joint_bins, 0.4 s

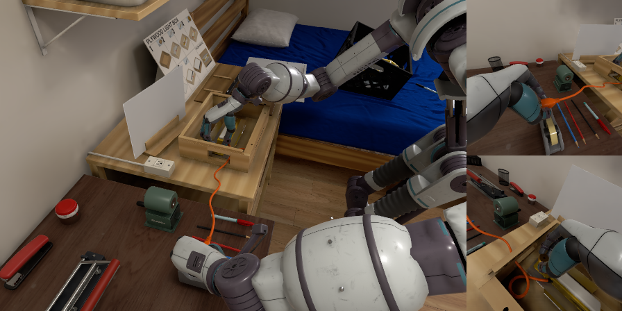R joints 59 6 -53 100 19 -80 43, 655 226 54, -7 19 -98, 94 35 0, 18, tips 21 39 153, 34 77 154, 9 78 154. L joints 65 97 -76 87 165 -34 -50, 542 663 92, 7 -53 -84, -100 -4 -6, 10, tips 21 -36 153, 24 -76 155, 9 -56 78. Torso joints 477. Base. Camera 379 1039 764, 20 -72 -66, -95 -30 4

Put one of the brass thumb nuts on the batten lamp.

125 128 128 126 124 132 130 6 128 129 127 128 128 128 128 128 128 128 128 128 128 128 128 128 0 128 128 128 128 128 128 128 128 128 128 128 128 128
